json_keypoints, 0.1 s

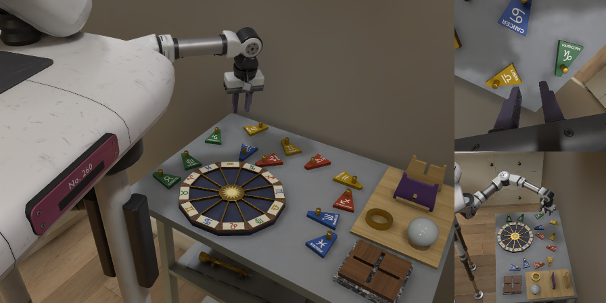R 831 -112 981, 12 11 -99, -57 82 2, 27. Base. Camera -270 -455 1609, 78 27 -57, 34 -94 1
{"arm": {"points": [816.5, -124.8, 1099.6, 844.2, -131.2, 980.7, 817.4, -92.4, 981.7]}, "base": [0.0, 0.0, 0.000]}

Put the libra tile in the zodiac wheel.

{"arm": {"points": [846.4, -150.3, 1081.2, 877.7, -155.0, 963.0, 848.5, -117.9, 963.3]}}
